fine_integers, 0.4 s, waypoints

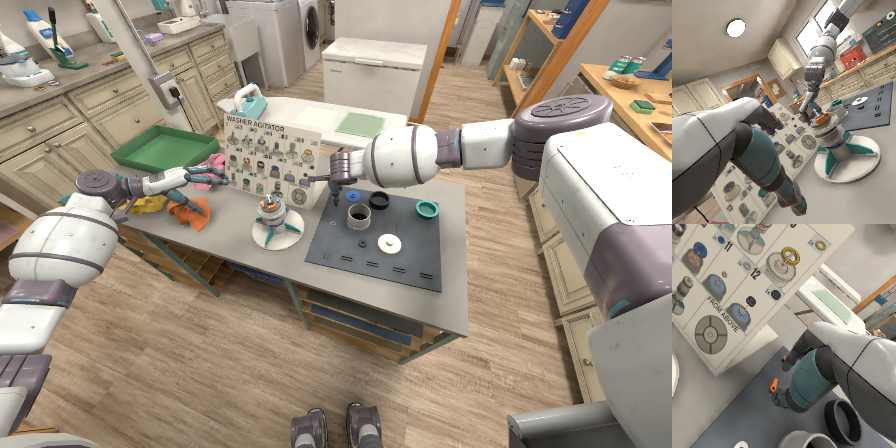R 785 -78 61, 0 0 -100, 100 -10 0, 21, tips 21 29 153, 22 87 155, 8 54 93. L 717 345 174, 22 -55 -80, -31 74 -60, 119, tips 21 14 152, 30 -130 154, 6 -130 154. Base. Head -6 52. Camera 148 -8 701, 61 -7 -79, -11 -99 0
78505,-7807,6138,23227,21109,2,2105,2130,2908,15343,2248,8677,15502,838,5429,9315,71685,34521,17441,-5664,28202,-9332,11900,2138,1362,15190,2991,-12967,15357,580,-13019,15446,0,0,0,-1095,9133

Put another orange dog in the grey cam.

78502,-7982,2842,23043,21311,2,2137,2141,2881,15345,2234,8701,15500,830,5425,9321,71694,34504,17467,-5661,28200,-9334,11900,2137,1350,15194,2994,-12958,15361,581,-13009,15448,20,6,0,-1088,9125
